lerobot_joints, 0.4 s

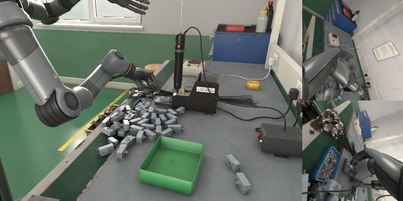R joints 14 25 -48 105 -20 -66 23, 567 -103 54, 36 -43 -82, 86 49 12, 19, tips 18 44 122, 26 79 125, 6 79 125, -13 40 67. L joints 45 62 -22 119 -124 56 -48, 578 36 431, 39 -91 -18, -82 -42 39, 96, tips 17 13 122, 29 -106 123, 6 -107 125, -18 -107 121. Torso joints 651. Camera 112 -948 431, 43 81 -39, 88 -47 0
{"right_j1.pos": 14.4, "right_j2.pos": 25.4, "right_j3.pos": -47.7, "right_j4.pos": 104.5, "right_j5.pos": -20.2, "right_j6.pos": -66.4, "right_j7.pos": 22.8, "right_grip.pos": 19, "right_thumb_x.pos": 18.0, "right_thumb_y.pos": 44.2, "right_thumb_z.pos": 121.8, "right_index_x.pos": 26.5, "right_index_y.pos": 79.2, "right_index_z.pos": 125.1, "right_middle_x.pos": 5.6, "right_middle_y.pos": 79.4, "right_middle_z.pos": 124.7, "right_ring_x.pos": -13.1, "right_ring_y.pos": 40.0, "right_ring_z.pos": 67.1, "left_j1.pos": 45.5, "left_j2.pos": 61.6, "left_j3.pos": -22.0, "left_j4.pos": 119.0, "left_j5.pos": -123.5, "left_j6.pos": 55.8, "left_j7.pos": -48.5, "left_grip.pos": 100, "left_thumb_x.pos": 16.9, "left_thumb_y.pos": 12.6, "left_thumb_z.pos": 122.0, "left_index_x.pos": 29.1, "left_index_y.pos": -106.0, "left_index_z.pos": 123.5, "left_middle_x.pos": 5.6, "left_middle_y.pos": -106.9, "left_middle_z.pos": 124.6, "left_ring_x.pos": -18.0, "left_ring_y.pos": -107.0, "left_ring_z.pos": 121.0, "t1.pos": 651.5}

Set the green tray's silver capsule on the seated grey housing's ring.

{"right_j1.pos": 14.1, "right_j2.pos": 28.4, "right_j3.pos": -39.5, "right_j4.pos": 107.8, "right_j5.pos": -0.8, "right_j6.pos": -60.3, "right_j7.pos": 18.7, "right_grip.pos": 4, "right_thumb_x.pos": 18.6, "right_thumb_y.pos": 54.2, "right_thumb_z.pos": 117.9, "right_index_x.pos": 26.4, "right_index_y.pos": 78.3, "right_index_z.pos": 125.0, "right_middle_x.pos": 5.6, "right_middle_y.pos": 70.6, "right_middle_z.pos": 122.9, "right_ring_x.pos": -12.9, "right_ring_y.pos": 40.0, "right_ring_z.pos": 67.0, "left_j1.pos": 45.5, "left_j2.pos": 61.6, "left_j3.pos": -22.0, "left_j4.pos": 119.0, "left_j5.pos": -123.5, "left_j6.pos": 55.8, "left_j7.pos": -48.5, "left_grip.pos": 100, "left_thumb_x.pos": 16.8, "left_thumb_y.pos": 12.6, "left_thumb_z.pos": 122.0, "left_index_x.pos": 29.1, "left_index_y.pos": -106.0, "left_index_z.pos": 123.5, "left_middle_x.pos": 5.6, "left_middle_y.pos": -106.9, "left_middle_z.pos": 124.6, "left_ring_x.pos": -18.0, "left_ring_y.pos": -107.0, "left_ring_z.pos": 121.0, "t1.pos": 651.5}
